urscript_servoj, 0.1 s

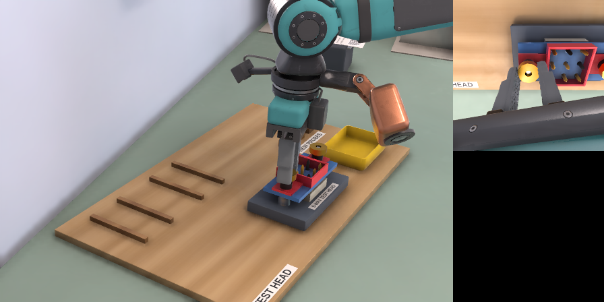R joints -36 4 97 0 78 -158, 577 373 89, 0 0 -100, 24 -97 0, 25. Camera 200 1178 575, 46 -76 -46, -84 -53 5
servoj([-0.6251, 0.0713, 1.6993, 0.0002, 1.3679, -2.7565])
rq_move(197)

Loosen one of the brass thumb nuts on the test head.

servoj([-0.6242, 0.0720, 1.6976, 0.0000, 1.3704, -2.8795])
rq_move(255)
